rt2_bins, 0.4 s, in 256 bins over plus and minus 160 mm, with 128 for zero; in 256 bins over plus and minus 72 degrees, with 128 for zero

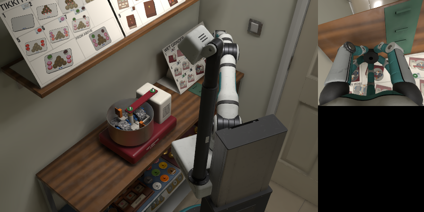R 688 -308 940, 1 0 -100, 62 79 1, 32, tips 0 -24 145, 24 -8 145, 14 19 145, -14 19 145, -23 -8 145. Base. Camera -832 675 2286, 68 -28 -68, -37 -93 0

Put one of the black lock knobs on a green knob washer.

0 106 184 176 128 128 156 228 128 130 127 126 129 126 127 126 126 130 126 126 131 129 126 128 128 128
